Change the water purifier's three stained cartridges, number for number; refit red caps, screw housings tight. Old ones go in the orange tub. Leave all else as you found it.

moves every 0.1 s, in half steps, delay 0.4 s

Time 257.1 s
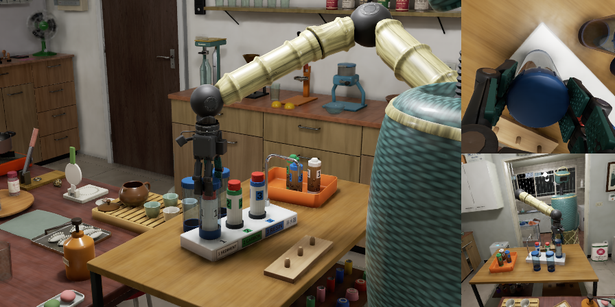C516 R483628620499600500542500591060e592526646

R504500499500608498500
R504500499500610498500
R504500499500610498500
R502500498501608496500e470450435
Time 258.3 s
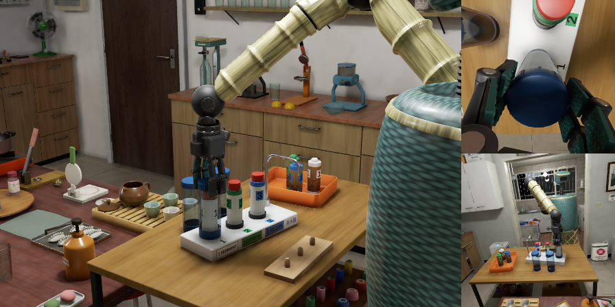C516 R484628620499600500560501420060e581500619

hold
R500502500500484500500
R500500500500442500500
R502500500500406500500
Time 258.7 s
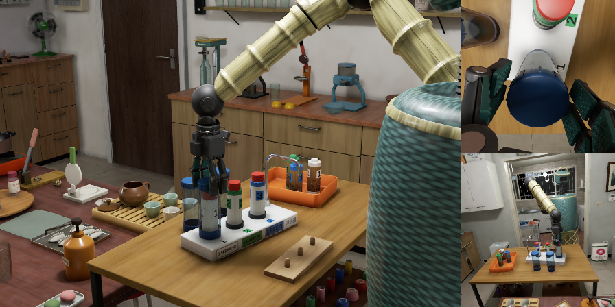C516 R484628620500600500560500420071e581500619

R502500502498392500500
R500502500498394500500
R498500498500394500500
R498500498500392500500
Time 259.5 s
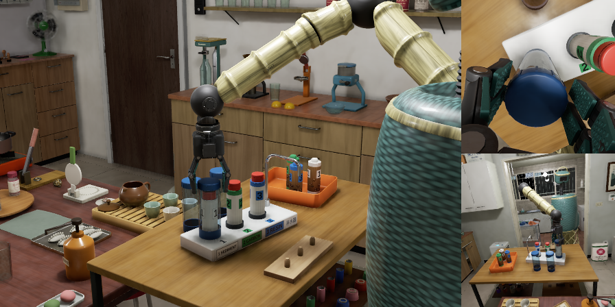C516 R484628620500600500598500519071e588513635

R500500498500394500500
R500500498500392500500
R500500500500392500500
R500502500498394500500
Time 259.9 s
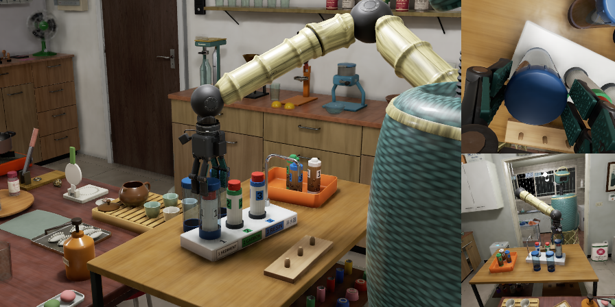C516 R484628620500600500562500579071e592523644

R500500498498396500500
R500500498500398502500
R500500498500396502500
R500500500500396500500
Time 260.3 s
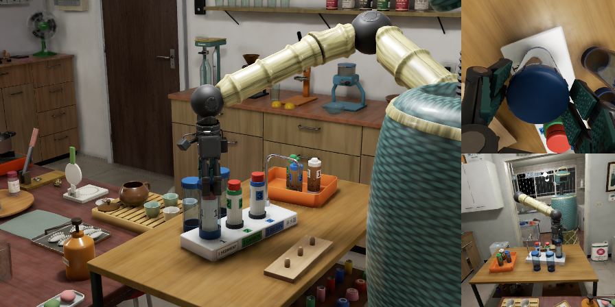C516 R484628620500600500475500597071e594531649

R498500502500398500500
R498500500498398500500
R500500498498398500500
R500500498500400500500
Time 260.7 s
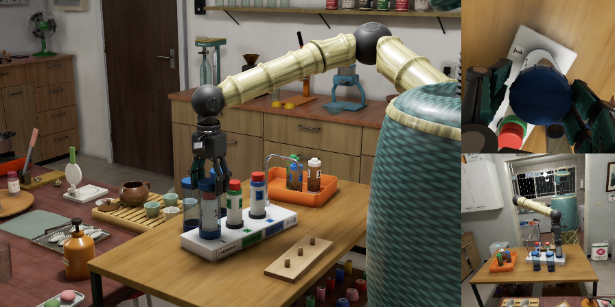C516 R484628620500600500414500550071e595539654

R500500498500398500500
R500500500500396500500
R500500500500398500500
R500500500500398500500
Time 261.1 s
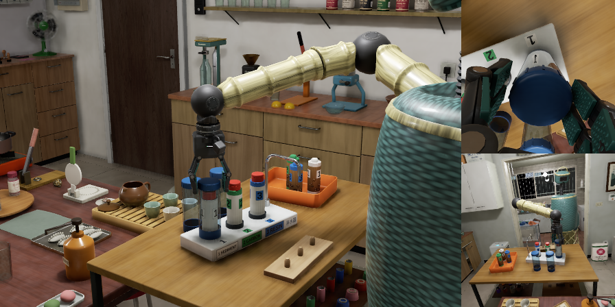C516 R484628620500600499403500476071e596546656

R500498498500398500500
R500500498500400500500
R500500500500426500500
R500500500500466500500
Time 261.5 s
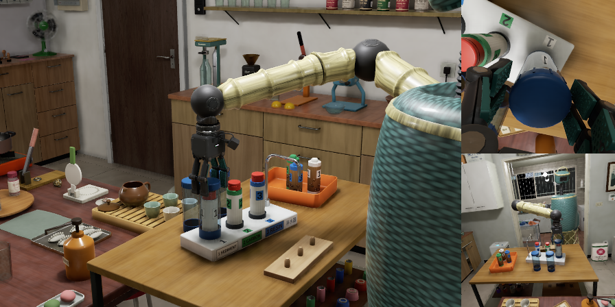C516 R484628620500600500448500414071e596551658

R498500500500492500500
R498500498500500500460
R500500498500500500460
R500500500500500500460
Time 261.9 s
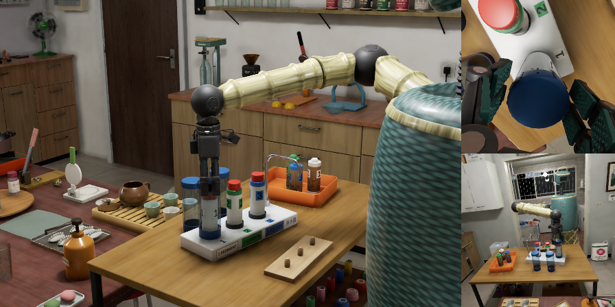C516 R484628620500600500508500400071e597555659

R500500500500500500490
R500500500500502500490
R500500500500528500490
R500500500500568500500
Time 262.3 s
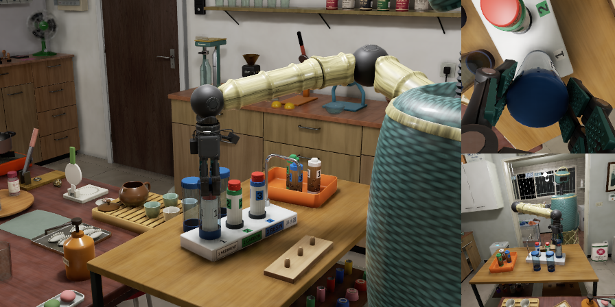C516 R484628620500600500509500400060e597555659

R500500500500596500500
R500500502500602500500
R500500502500604500500e501484496
R500500502502604500500
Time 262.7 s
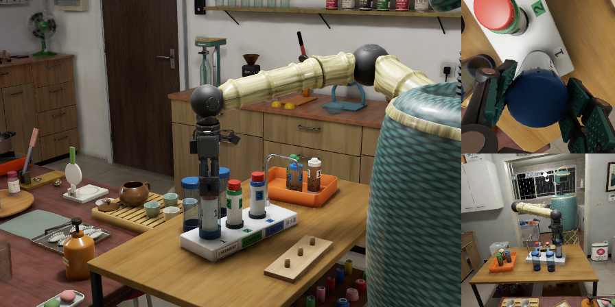C516 R484628620500600500494500400060e596554659

R501500504502604498500
R501500504502604498500
R501500504502604498500
R503500505502604498500
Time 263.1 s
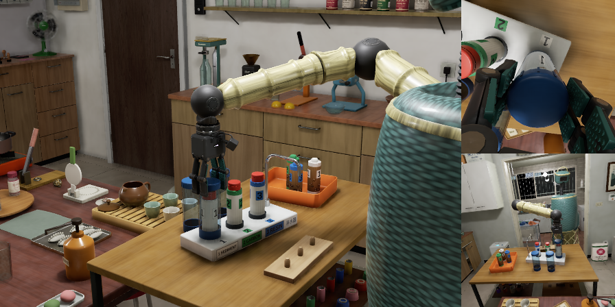C516 R484628620500600500426500433060e596550658

R503500505502604498500
R503500505502602498500
R503500505501602496500
R505500505501604496500
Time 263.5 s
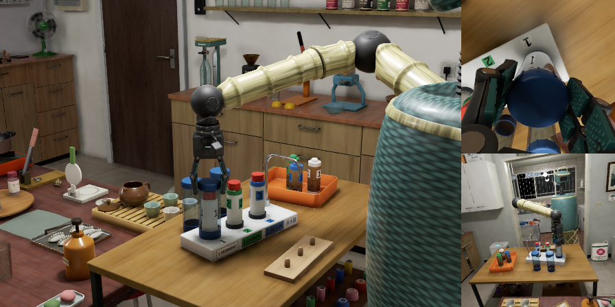C516 R483628619499600499400499505060e596545656

R506500503501606496500
R506500503501604496500
R507500503501604496500
R507500503501606496500
